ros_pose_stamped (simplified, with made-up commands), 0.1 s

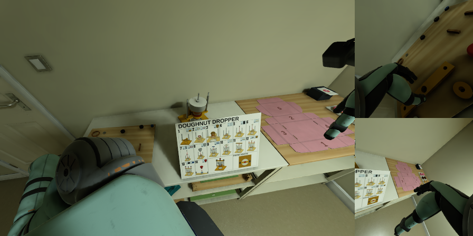R 404 10 482, 0 0 -100, 100 0 0, 81, tips 13 -10 103, 18 89 104, 3 90 105. L -162 638 50, 1 1 -100, -50 -86 -2, 39, tips 12 -13 105, 18 -65 105, 4 -65 105. Base. Head 52 41. Camera 69 68 655, 42 59 -69, 79 -61 -4
right_pose: {position: {x: 0.4041, y: 0.0104, z: 0.4823}, orientation: {x: 0.708, y: 0.706, z: 0.001, w: 0.002}}
right_gripper: {position: 0.0806}
right_thumb: {thumb_x: 0.0126, thumb_y: -0.0103, thumb_z: 0.1033}
right_index: {index_x: 0.0178, index_y: 0.0890, index_z: 0.1043}
right_middle: {middle_x: 0.0034, middle_y: 0.0896, middle_z: 0.1053}
left_pose: {position: {x: -0.1622, y: 0.6384, z: 0.0501}, orientation: {x: -0.966, y: 0.260, z: -0.003, w: 0.008}}
left_gripper: {position: 0.0393}
left_thumb: {thumb_x: 0.0124, thumb_y: -0.0133, thumb_z: 0.1046}
left_index: {index_x: 0.0177, index_y: -0.0652, index_z: 0.1054}
left_middle: {middle_x: 0.0036, middle_y: -0.0652, middle_z: 0.1050}
base: {forward: 0.0000, left: 0.0000, turn_left: 0.000}
head: {pan: 0.910, tilt: 0.723}

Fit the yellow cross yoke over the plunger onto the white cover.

right_pose: {position: {x: 0.4039, y: 0.0102, z: 0.4825}, orientation: {x: 0.708, y: 0.706, z: 0.001, w: 0.001}}
left_pose: {position: {x: -0.1609, y: 0.6388, z: 0.0502}, orientation: {x: -0.966, y: 0.260, z: -0.003, w: 0.008}}
left_gripper: {position: 0.0396}
left_thumb: {thumb_x: 0.0124, thumb_y: -0.0131, thumb_z: 0.1046}
left_middle: {middle_x: 0.0036, middle_y: -0.0653, middle_z: 0.1050}
base: {forward: 0.0002, left: -0.0001, turn_left: 0.000}
